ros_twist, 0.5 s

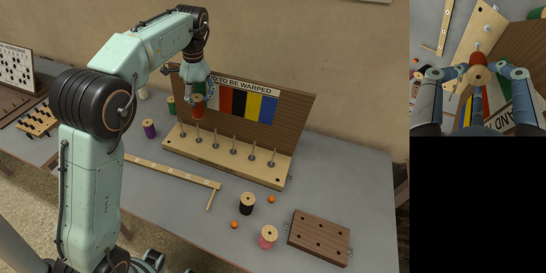R 500 6 258, 0 1 -100, 100 -1 0, 39, tips 0 -27 146, 25 14 146, -24 14 146. Base. Camera -34 -297 753, 59 31 -75, 42 -90 -4

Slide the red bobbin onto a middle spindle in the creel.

twist: {linear: {x: 0.024, y: -0.174, z: -0.041}, angular: {x: 0.00, y: 0.00, z: 0.00}}
gripper: {position: 0.025}
thumb: {thumb_x: 0.000, thumb_y: 0.000, thumb_z: 0.000}
index: {index_x: 0.000, index_y: 0.000, index_z: 0.000}
middle: {middle_x: 0.000, middle_y: 0.000, middle_z: 0.000}
cmd_vel: {linear: {x: 0.000, y: 0.000}, angular: {z: 0.000}}
